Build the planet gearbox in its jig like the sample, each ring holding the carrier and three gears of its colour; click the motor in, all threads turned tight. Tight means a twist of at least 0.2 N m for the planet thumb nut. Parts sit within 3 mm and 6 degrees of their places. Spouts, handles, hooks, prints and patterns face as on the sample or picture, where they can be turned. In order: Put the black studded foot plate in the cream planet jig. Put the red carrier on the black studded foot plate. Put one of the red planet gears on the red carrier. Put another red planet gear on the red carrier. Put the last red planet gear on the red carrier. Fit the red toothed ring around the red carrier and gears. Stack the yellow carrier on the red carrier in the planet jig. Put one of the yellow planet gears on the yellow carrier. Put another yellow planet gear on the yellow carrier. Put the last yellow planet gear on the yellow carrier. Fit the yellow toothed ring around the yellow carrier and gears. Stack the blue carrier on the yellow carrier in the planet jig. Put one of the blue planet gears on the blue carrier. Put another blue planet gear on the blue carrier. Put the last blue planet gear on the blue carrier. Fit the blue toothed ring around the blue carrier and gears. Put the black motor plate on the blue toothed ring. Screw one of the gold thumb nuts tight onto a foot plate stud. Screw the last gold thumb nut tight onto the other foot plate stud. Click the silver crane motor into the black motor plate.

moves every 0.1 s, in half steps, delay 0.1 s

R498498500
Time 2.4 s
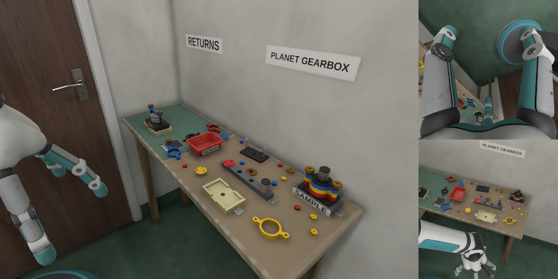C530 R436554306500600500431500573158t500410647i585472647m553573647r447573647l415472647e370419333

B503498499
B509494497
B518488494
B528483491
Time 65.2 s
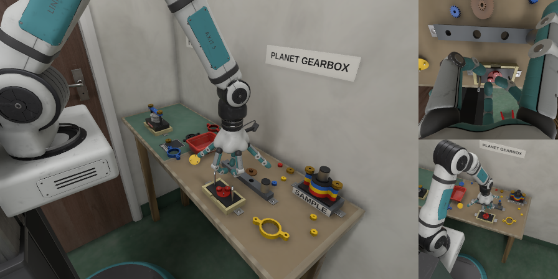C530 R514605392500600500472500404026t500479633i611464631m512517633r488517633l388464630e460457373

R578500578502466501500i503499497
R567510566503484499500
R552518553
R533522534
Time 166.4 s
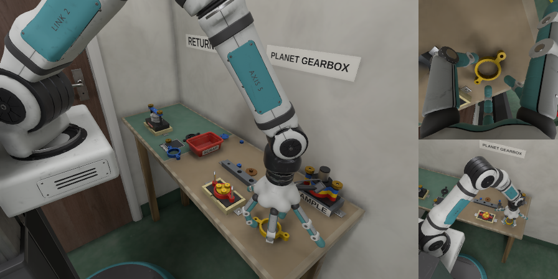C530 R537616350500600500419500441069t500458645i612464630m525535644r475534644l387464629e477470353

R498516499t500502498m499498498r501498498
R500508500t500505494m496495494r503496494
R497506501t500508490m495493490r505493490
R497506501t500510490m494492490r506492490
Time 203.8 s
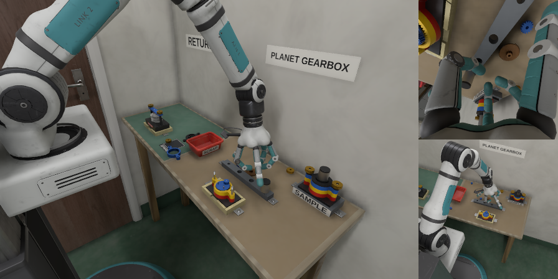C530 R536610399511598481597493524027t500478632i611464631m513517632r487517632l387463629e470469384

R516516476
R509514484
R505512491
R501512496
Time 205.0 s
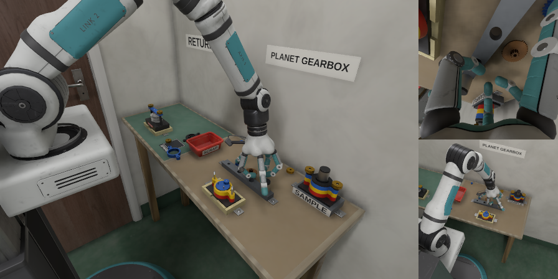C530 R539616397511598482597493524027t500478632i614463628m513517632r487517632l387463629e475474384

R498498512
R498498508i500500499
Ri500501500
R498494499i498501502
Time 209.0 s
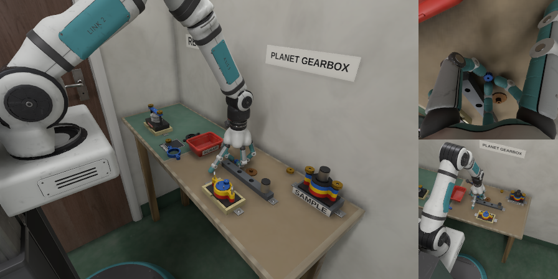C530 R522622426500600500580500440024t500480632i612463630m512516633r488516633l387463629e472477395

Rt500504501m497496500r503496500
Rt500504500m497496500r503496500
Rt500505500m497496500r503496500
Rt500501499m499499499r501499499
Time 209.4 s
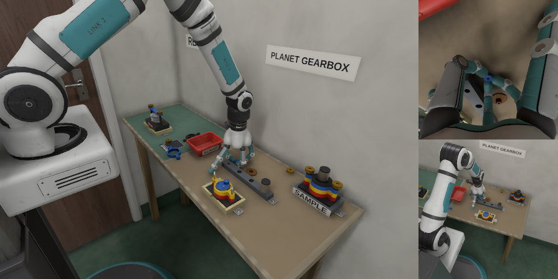C530 R522623426500600500580500440013t500485633i612463630m509511633r492512633l387463629e472477395

Rt500503497i499500501m498498497r502498497l502501502
Rt500506495i496501504m497496495r503496495l505502505
Rt500507494i493503506m496495495r503495495l507503506
Rt500507495i493503506m496495496r503495496l507502506
R499490497t500506496i494502505l506502505
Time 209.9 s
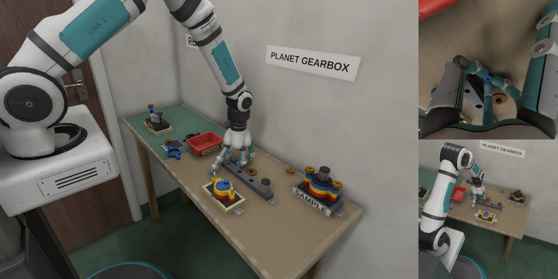C530 R522623426500600500580500440011t500486632i610464632m508511632r492511632l390464632e472477395

R499478497i494502505l506502505
R496456492500506500500i494502505l506502505
R494434485500514500500
R487422468500534500500
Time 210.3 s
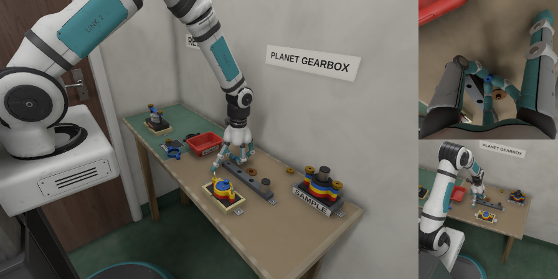C530 R522618426500600500579500438011t500487632i603467638m508510632r492511632l398467638e470474393

R479420449500554500500
R470436429500568500500
R464458417500576500500
R460480409500580500500
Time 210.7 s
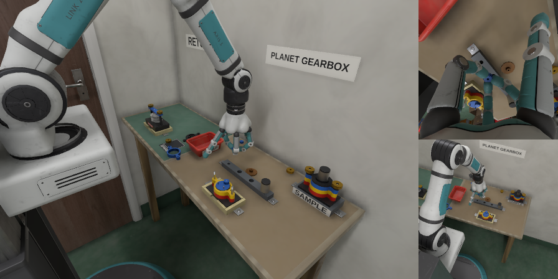C530 R519604418501600500558500419011t500487632i600468640m508510632r492511632l400468640e461461384

R461492407500582500500
R461498407499582502500
R462500410497580501500
R467508422498574499500
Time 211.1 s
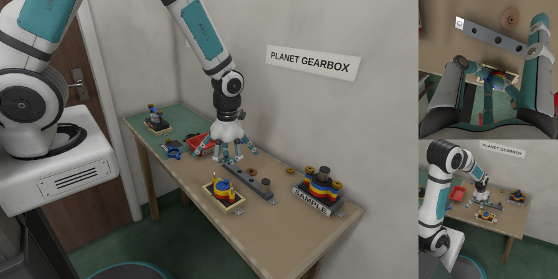C530 R511600399501600501502501400011t500487632i600468640m508510632r492511632l400468640e455454374

R472516438500564500500
R482522458499544502500
R489522475497524501500
R495512490498510499500
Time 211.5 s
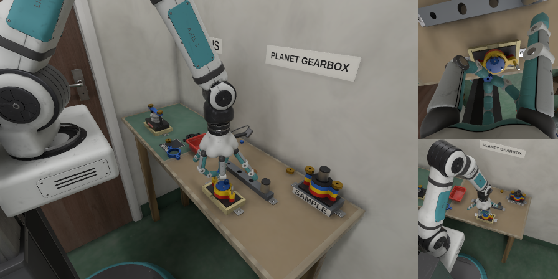C530 R504603383500600500450500413011t500487632i600468640m508510632r492511632l400468640e454453369

R497502497
hold
R499498497500500500500
hold
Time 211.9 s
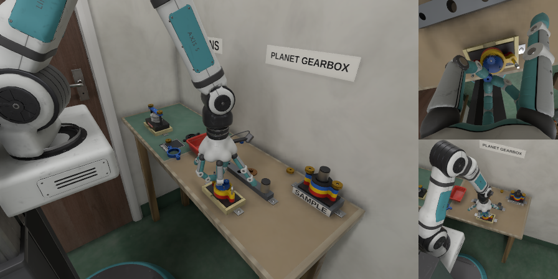C530 R503605382500600500446500416011t500487632i600468640m508510632r492511632l400468640e455454369

hold
R498500499
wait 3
R501500498500498500500
R500504500500492500500
R500508500500492500500
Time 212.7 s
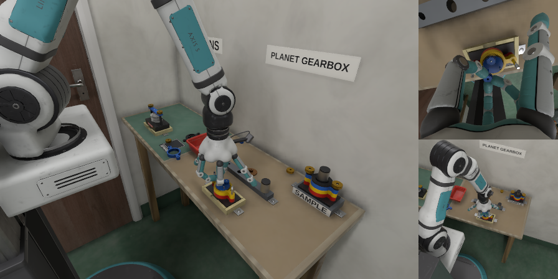C530 R504606382500600499447500415011t500487632i600468640m508510632r492511632l400468640e456454369

R500510500
R501510498
R499508497
R499508497
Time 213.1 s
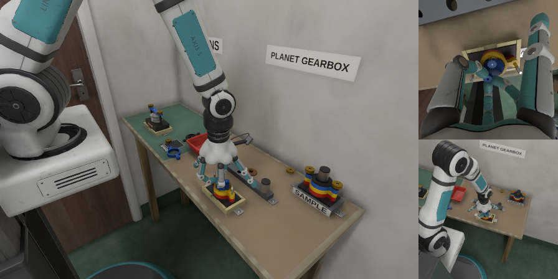C530 R504608382500600499450499414011t500487632i600468640m508510632r492511632l400468640e458455370

R499508497
R501508498
R498508499
R498506499
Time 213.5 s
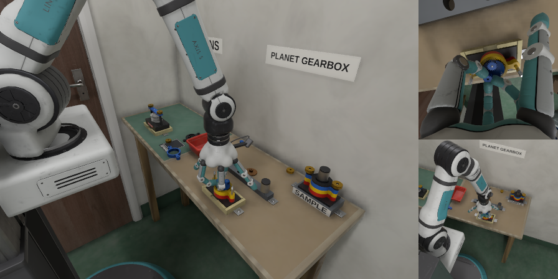C530 R504610382500600499450500414011t500487632i600468640m508510632r492511632l400468640e459456370

hold
hold
hold
Rt500503498m498498499r502498499
Rt500501500m500499500r500499500
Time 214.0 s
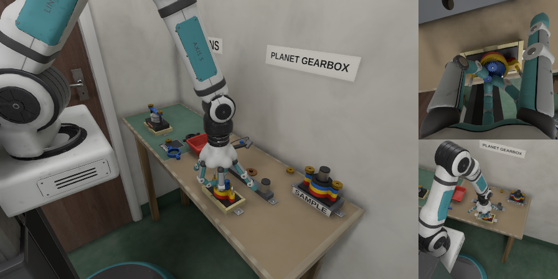C530 R504611382500600499450500414011t500487632i600468640m508510632r492511632l400468640e460457370

Rt500499500m500501500r500501500
R498496499m500501499r499501499
Rt500499499m501501499
Rt500499499r499501499
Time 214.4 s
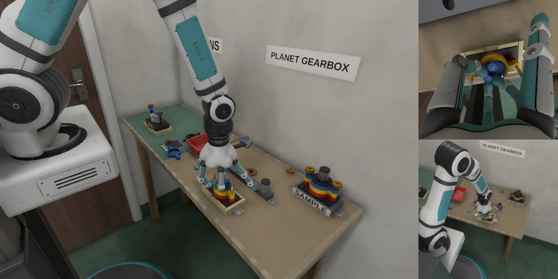C530 R504610382500600499450500414013t500485633i600468640m508512632r491512632l400468640e460457370

Rt500495500i501500499m503504500r497504500l499500499
Rt500494500i506498495m503505500l494498495
Ri510497492m503504501l492497494
R499494497r499502501l491497492
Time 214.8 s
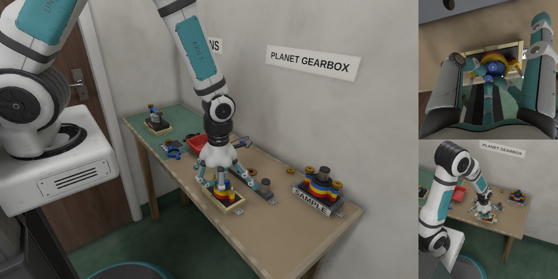C530 R504610382500600499450500414023t500480632i603467638m511515632r489515632l397467638e460457370

R499486497i507497494l492497494
R499474502500498500500i504498496l495498495
R502462507498494499500i503499497l496499497
R505460516497484501500
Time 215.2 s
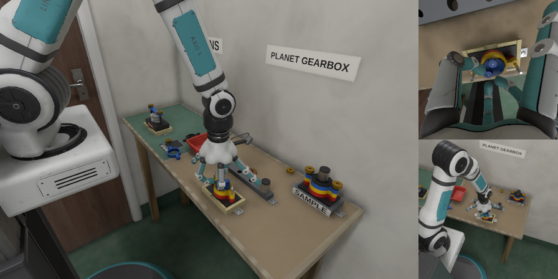C530 R504607383500600499451499413025t500479632i611464631m512516632r488517632l389464630e458455370

R510474535495466503500t500500501i503499497
R517488558494450504500
R523496577492438504500
R527498591492432506500
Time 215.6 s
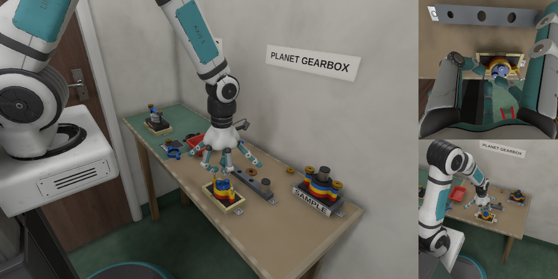C530 R507602392499600495477495403026t500479633i611464631m512516632r488517632l387464629e455454373

R527500597493430508500
R529500598493430508500
R529498598494430511500
R527498597494430511500
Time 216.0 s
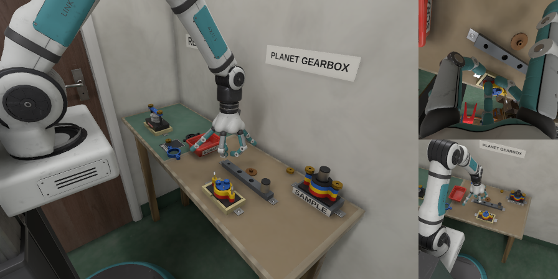C530 R513602413498599488529489405026t500479633i612464630m512516632r488517632l387464629e459460385

R528498595494430513500
R528500589496434513500
R523502577496440513500
R518504556496450511500
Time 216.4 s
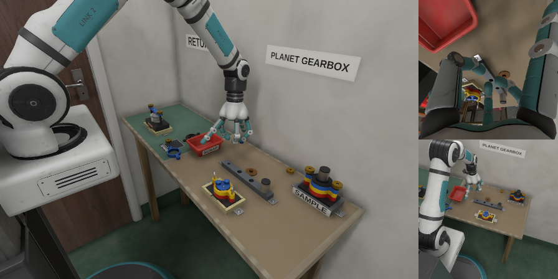C530 R518602431496598482568490428026t500479633i612464630m512516632r488517632l387464629e463470397

R510510535498466508500
R505512516501482504500
R501508504
hold
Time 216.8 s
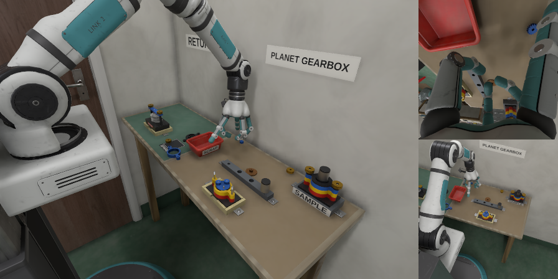C530 R521604440495597478586493449026t500479633i612464630m512516632r488517632l387464629e465477403

hold
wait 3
R501498496
hold
R501498496
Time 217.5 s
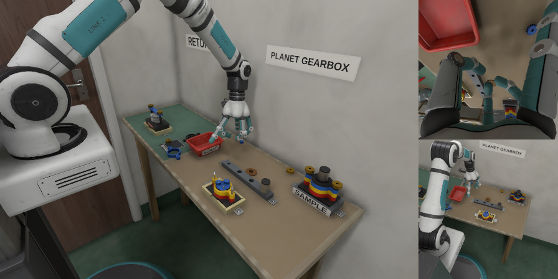C530 R521605440495598479586493449026t500479633i612464630m512516633r488517632l387464629e465477403

hold
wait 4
R502498494
R505502491
R509510484
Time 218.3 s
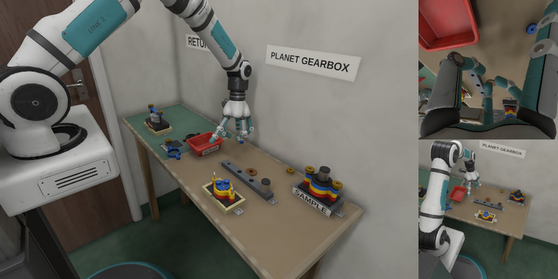C530 R521605440495598479586493449026t500479633i612464630m512516633r488517632l387464629e466477403

R512522477
R513532473
R512536475
R510526482
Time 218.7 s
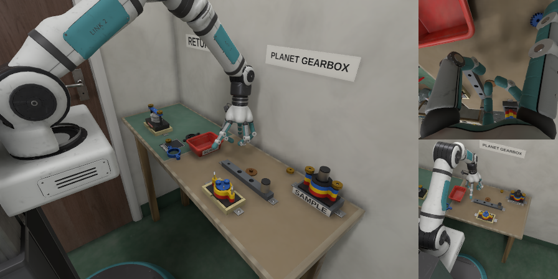C530 R523608436495598479586494449026t500479633i612464630m512516632r488517632l387464629e468479402

R506516487
R502510492
R499512496
R499510497
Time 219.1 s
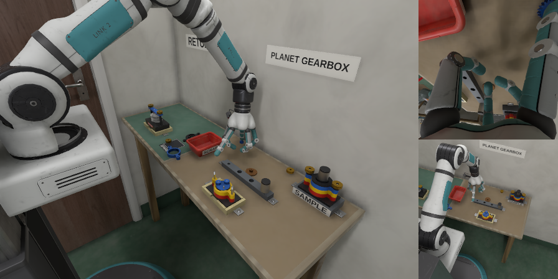C530 R526614433495598479586494449026t500479633i612464630m512516633r488517632l387464629e471482402

R499506497
hold
R496502492
R494500485i502500498
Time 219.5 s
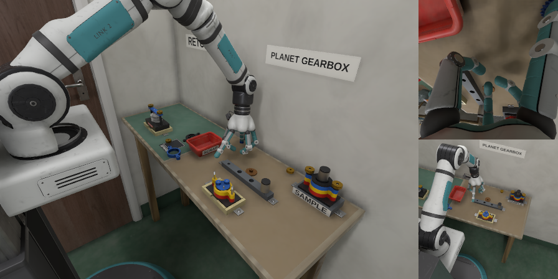C530 R525615433495598479586494449026t500479633i613463629m512516632r488517632l387464629e471482402

R492500479
R492500474
R492498472i501499499
R491498470
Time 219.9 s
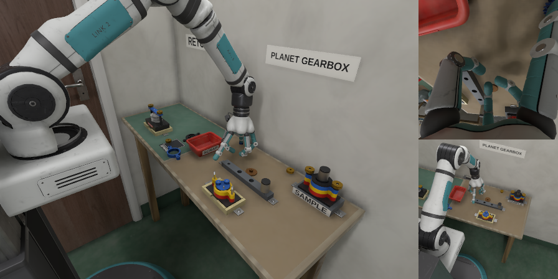C530 R524616430495598480586494449026t500479633i614464628m512516633r488517632l387464629e471480401

R491500470
R492498474i501500499
R493498477
R495498484i499500500
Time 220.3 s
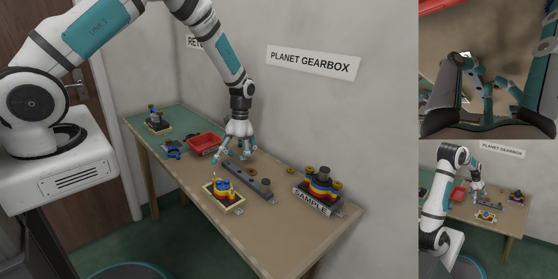C530 R522616424495598479586494449026t500479633i615462627m512516633r488517632l387464629e470478398

R497498489i500500499
hold
R499496497i501500499
R499490497
